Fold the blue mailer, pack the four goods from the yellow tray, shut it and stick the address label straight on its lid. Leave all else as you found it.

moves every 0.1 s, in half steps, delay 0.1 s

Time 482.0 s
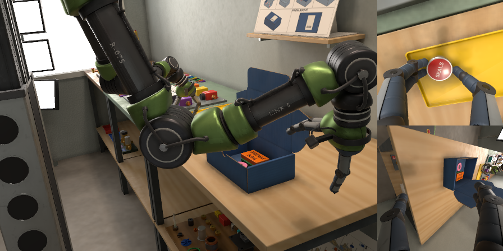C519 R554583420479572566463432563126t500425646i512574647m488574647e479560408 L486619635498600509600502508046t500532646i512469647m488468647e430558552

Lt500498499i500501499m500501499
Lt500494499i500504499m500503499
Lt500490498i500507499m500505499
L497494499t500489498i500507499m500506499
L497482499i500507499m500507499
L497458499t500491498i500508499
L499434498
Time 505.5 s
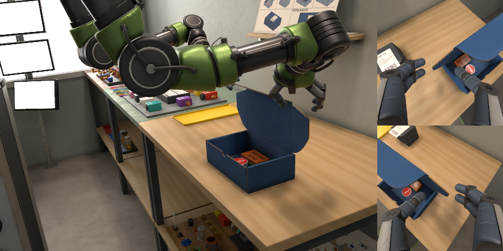C519 R558565460529577556590497457058t500462645i512537646m488537647e472524404 L526566537561577482467503406057t500538646i512463647m488463646e424529517

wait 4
R499498498
hold
hold
R503506503499500503500t500505500i500495500m500495500 L508504499500500504500t500495500i500505500m500505500
R509516507496500506500 L518512497499500507500
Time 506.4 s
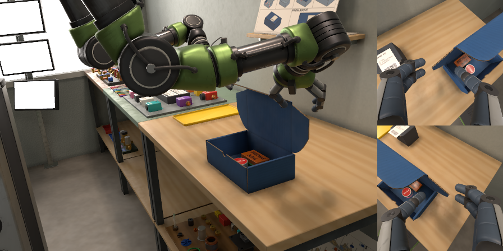C519 R558565460529577556590497457056t500463645i512536646m488536647e473523404 L526566537561577482467503406056t500537646i512464647m488464647e425528517

R513528516t500505500m500495500 L528524495t500495500i500505500m500505500
R516538524t500505500i500495500m500495500 L531536492t500495500i500505500m500505500
R512538525t500505500i500495500m500495500 L529538490t500495500i500505500m500505500
R509532522t500505500m500495500 L522532491t500495500i500505500m500505500
R503520514t500505500i500495500m500495500 L514520492t500494500i500505500m500505500
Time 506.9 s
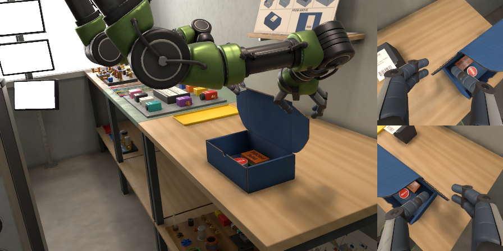C519 R561572464527579555590498457042t500470645i512530646m488529647e477521406 L531571536558579481467502406042t500530646i512471647m488471647e429527518

R501510508t500505500i500496500m500495500 Lt500494500i500505500m500505500
Rt500505500i500496500m500495500 L501504497t500494500i500505500m500505500
Rt500505500i500496500m500495500 Lt500494500i500505500m500505500
R497500499t500505500i500496500m500495500 L497500499t500494500i500505500m500505500
R495498498t500505500i500496500m500495500 Lt500494500i500505500m500505500
